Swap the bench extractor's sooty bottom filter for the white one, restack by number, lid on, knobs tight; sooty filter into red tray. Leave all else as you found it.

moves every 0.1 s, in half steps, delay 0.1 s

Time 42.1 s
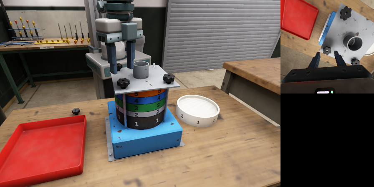C530 R488538351500600500571500570048e496458435

hold
hold
R501520498
R503540495500502502500
R503550495
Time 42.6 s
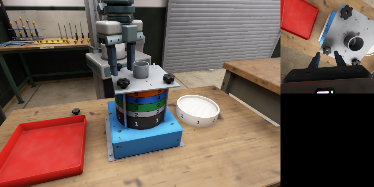C530 R488540350500600500571500570048e496458435

R501546498
R498532500
R500514500500500498460
R500504500500500500460
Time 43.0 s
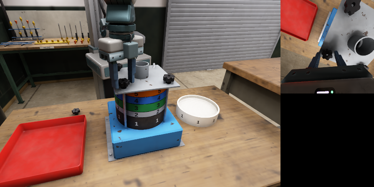C530 R488548350500600500572500570048e498461432

R500502500500500500460
R500500500498500500490
R500500500500492500490
R500500500500454500490
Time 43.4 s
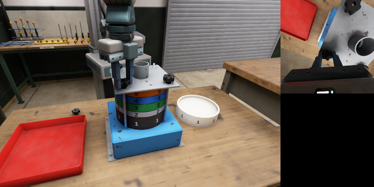C530 R488549350500600500572500570033e498461432

R500502500500412500500
R500502500500390500500
R500502500500386502500
R500502500500386502500
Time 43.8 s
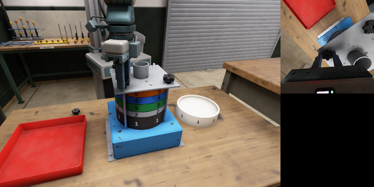C530 R489549350500600500517500599033e493459432

R500502498502388501500
R500502498502388501500
R500502498502388501500
R500502498502388501500
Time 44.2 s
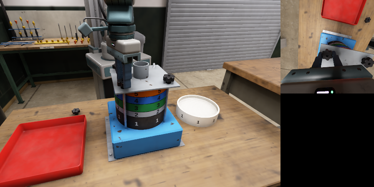C530 R489548350500600500447500585033e486456431

R499502496502388501500
R501502496502388501500
R501502496502390501500
R501502496502390501500
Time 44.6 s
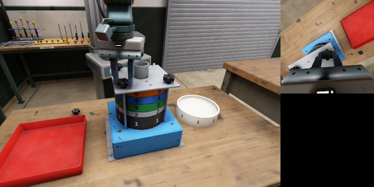C530 R488548350501600500400501508033e479455430

R501502496501388504500
R503502495501388504500
R503502495501388504500
R503502495500388502500
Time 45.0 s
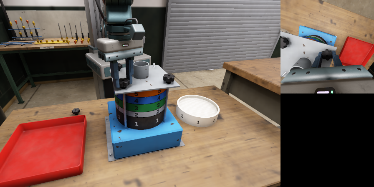C530 R488548350501600500426501433033e473454429

R503504497500388502500
R505504497500388502500
R505504497500388502500
R506504499500388502500
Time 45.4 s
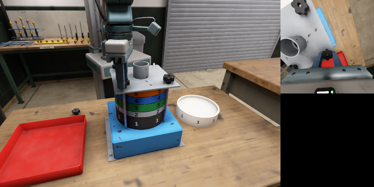C530 R488548350501600500500500400033e467454427

R506504499500388502500
R506504499500390502500
R504504499500396502500
R504504501500434502500
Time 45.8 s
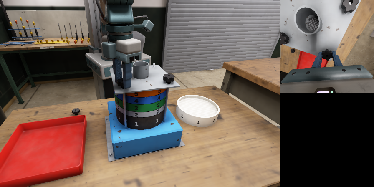C530 R488548350500600500573500431033e461455426

R504504501500476500500
hold
hold
R500500500500500500500
hold
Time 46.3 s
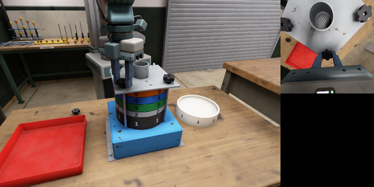C530 R488548350500600500585500447033e459455425

hold
hold
R502500500500500500512
hold
hold
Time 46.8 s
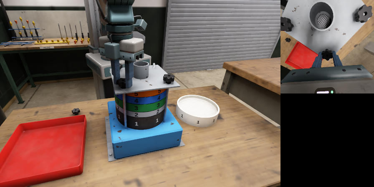C530 R488548350500600500585500448035e459455425

hold
R498500500500504500500
R500502502500540502500
R502502501499586502500
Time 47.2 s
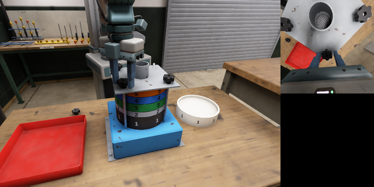C530 R488548350501600500585500447045e459455425

R502502501498612500500
R500500500498618500500
R500500500500618500500
R500500500500618500500
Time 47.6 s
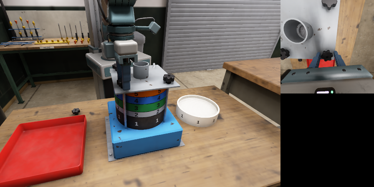C530 R488548350500600500537500407045e465454426

R500500500498618500500
R498498500498618500500
R500498500500618500500
R500500500500616500500
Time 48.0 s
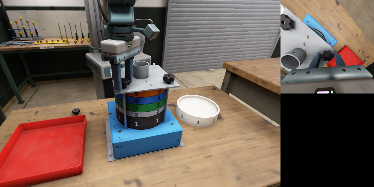C530 R488548350500600500443500417045e471454428

R500502500498616500500
R500500500498618500500
R498498500498618500500
R498500500498618500500
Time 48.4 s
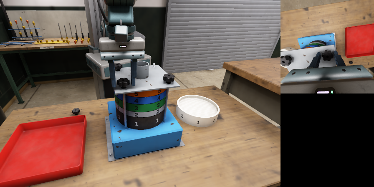C530 R488548350500600500401500490045e477455429

R500500500500618498500
R500500500500618498500
R500500500500616500500
R500500500498616500500
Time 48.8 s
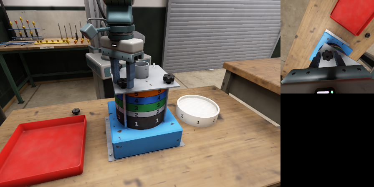C530 R488548350500600500429500570045e483456430

R500498500498618500500
R498500500498618500500
R500500500498618500500
R500500500500618500500
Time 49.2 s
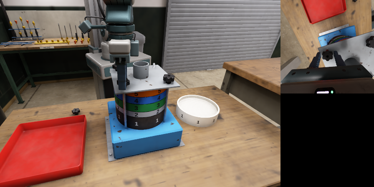C530 R488548350500600500508500600045e490458431

R500500500500616500500
R498500500498614500500
R500500500498578500500
R500498500500532500460
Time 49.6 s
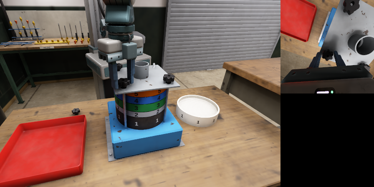C530 R488549350500600500581500559045e497461432

R500500500500506500460
R498500499500500500466
hold
R498500499498496500500
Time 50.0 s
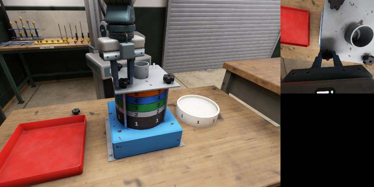C530 R488548350500600501588500547033e498462432

R498500499500460500500
R498502499500414500500
R498502499500388500500
R498502499502382500500
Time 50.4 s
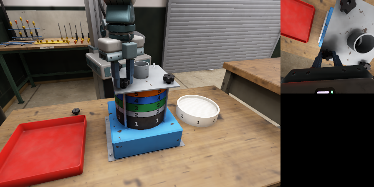C530 R488548350500600500570500571033e495460432

R498502499502382500500
R498502499502382501500
R498502499502382501500
R498502499502380501500
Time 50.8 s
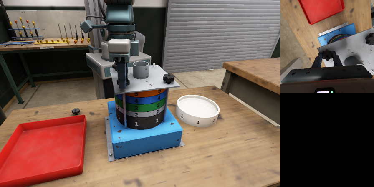C530 R488548350500600499491501600033e488457431

R498502499502380501500
R497502497502382501500
R497502497503382503500
R497502497503380503500
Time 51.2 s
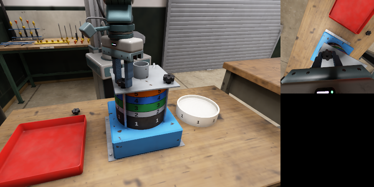C530 R488548350501600499418501557033e481455430

R497502497501380504500
R497502497501382504500e482500492
R497504497501382504500
R497504497501382504500
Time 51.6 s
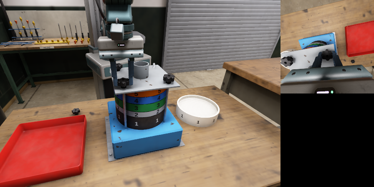C530 R488548350501600500403501474033e475454429

R499504496501380504500
R499504496499380504500
R499504496499382502500
R499504496499382502500
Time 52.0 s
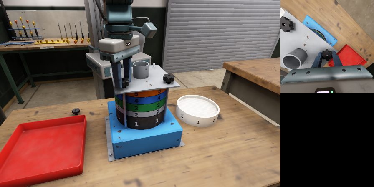C530 R488548350501600500448501414033e469454428

R500504498499380502500
R500504498499380502500
R500504498499382502500
R500504498498384500500
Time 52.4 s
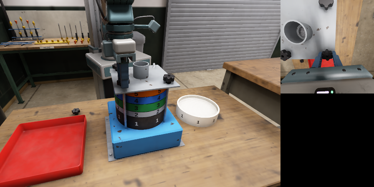C530 R488548350501600501542500409033e463454426

R500504498498420500500
R500504498498466500500
hold
hold
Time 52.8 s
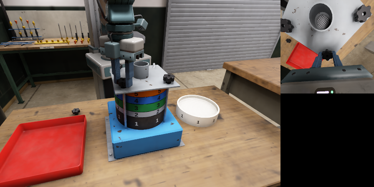C530 R488548350500600501585500447033e459455425

R500504498498500500512
hold
R500502500500504500500
R500500502500540500500
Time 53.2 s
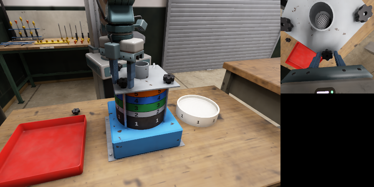C530 R488548350500600500585500447045e459455425

R500500500498586500500
R502500500498610500500
R500498500500616500500
R500498500500618500500
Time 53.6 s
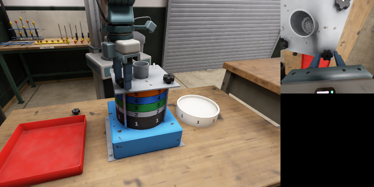C530 R488548350500600500548500412045e463454426

R500500500498618500500
R500500500498618500500
R500500500500618500500
R500500500500618500500
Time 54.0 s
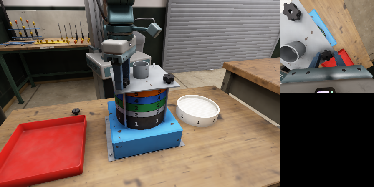C530 R488548350500600500463500407045e469454428

R500500500500618500500
R500498500498618500500
R500500500498616500500
R500500502498616500500
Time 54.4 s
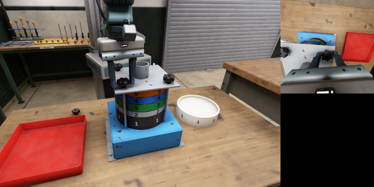C530 R488548350500600500405500469045e475454429

R500500500500618500500
R500500500500618498500
R500500500498618500500
R500500500498618500500
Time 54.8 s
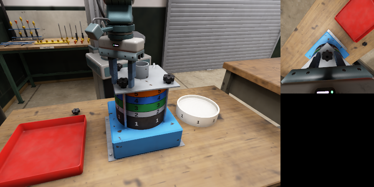C530 R488548350500600500415500553045e481455430

R500500500498618500500
R498500500498618500500
R500500500500616500500
R500500500500616498500
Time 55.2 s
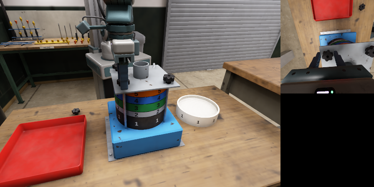C530 R488548350500600500486500599045e488457431

R500498500498618499500
R500498502498618500500
R500500502498614500500
R500500500500578500500
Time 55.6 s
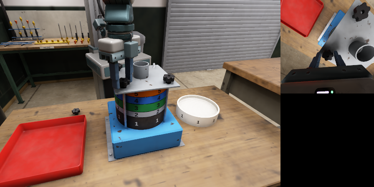C530 R488548350500600500567500575045e495460432

R500500500500532500460e516510500
R500500498500506500460
R500502500500500500460
R498500499500500500490
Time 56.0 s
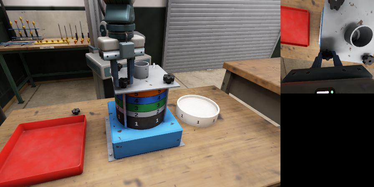C530 R488548350500600500588500547033e498462432

R498500499500496502490
R498502499500460502490
R498502499500414500500
R498502499500388502500
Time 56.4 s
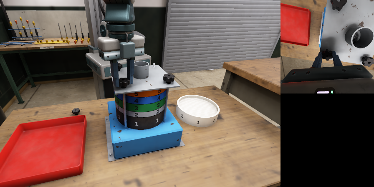C530 R488548350500600500583500556033e497461432

R498502499500382502500
R498502499502382501500
R498502499502382501500
R498502499502382501500
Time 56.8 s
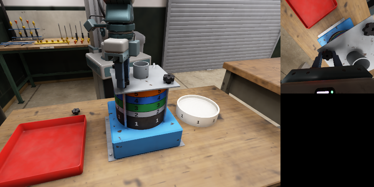C530 R488548350501600500513500599033e490458432

R498502499500382502500
R498502499502382501500
R498502499502382501500
R498502499500382502500
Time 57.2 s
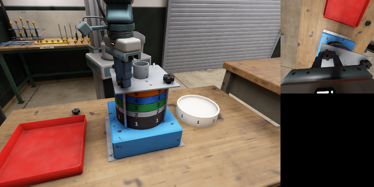C530 R488548350501600500432501574033e483455431

R498502499500382502500
R497504497501382504500
R497504497501382504500
R497504497500382502500
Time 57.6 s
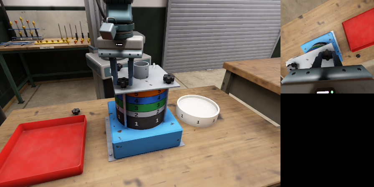C530 R488548350501600500400501496033e476454430

R497504497500382502500
R499504496500382502500
R500504498500382502500
R500504498499382502500
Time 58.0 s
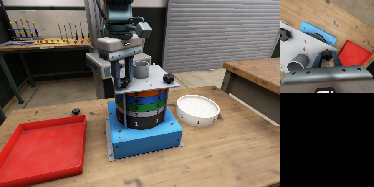C530 R488547350501600500439501421033e470454428

R500504498499382502500
R500504498500382502500
R500504498500382502500
R500504498499382502500
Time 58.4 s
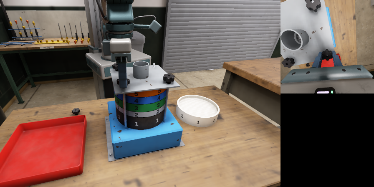C530 R488547350501600501522500402033e464454427

R500504498500384500500
R500504498500420500500
R500504498498466500500
hold
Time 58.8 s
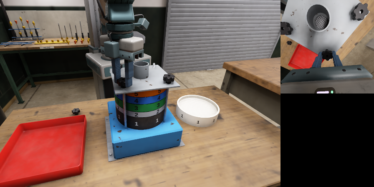C530 R488547350500600501581500441033e459455425

hold
R500500500500500500500
hold
hold
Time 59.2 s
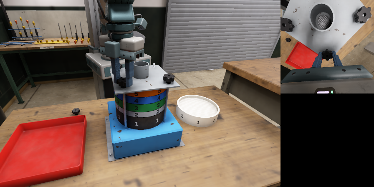C530 R488547350500600500585500448033e458455425

hold
R500500500500500500512
hold
hold
